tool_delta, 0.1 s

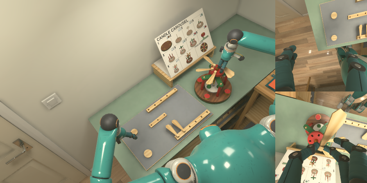R 356 982 811, -3 99 10, -60 6 -80, 22, tips 0 -13 145, 12 41 146, -12 12 147. L -218 972 371, -1 100 0, 93 1 38, 126, tips 0 75 145, 12 -74 147, -12 -74 147. Base. Camera 1286, -12 82 56, 99 14 0

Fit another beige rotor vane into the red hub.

R504488533500500495485t500502499i500500500m500496499 L500500500 B500500500
